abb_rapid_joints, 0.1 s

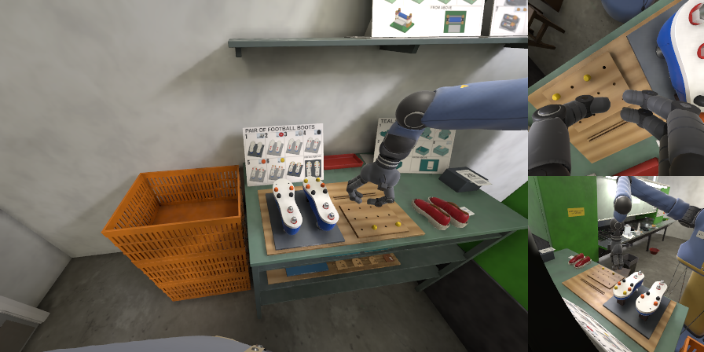R joints 118 35 -120 114 -67 16 81, 704 -160 132, 0 3 -100, 9 100 3, 16, tips 0 -20 159, 15 19 160, -15 18 160. Torso joints 663. Base. Camera 136 26 639, 72 29 -64, 37 -93 -1
MoveAbsJ [117.9,34.7,-119.7,113.8,-67.2,15.8,81.4], vmax, fine, tool0;
g_MoveTo 16.0;
Set_thumb [0.0,-20.0,158.7];
Set_index [15.2,19.0,160.0];
Set_middle [-15.2,18.0,160.2];
Set_torso [662.8];
Set_base [0.0,0.0,0.0];

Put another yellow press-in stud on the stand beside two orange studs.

MoveAbsJ [117.3,38.2,-122.6,115.1,-67.0,13.1,78.4], vmax, fine, tool0;
g_MoveTo 16.3;
Set_thumb [0.0,-20.8,159.4];
Set_index [15.2,19.2,159.6];
Set_middle [-15.2,18.3,160.3];
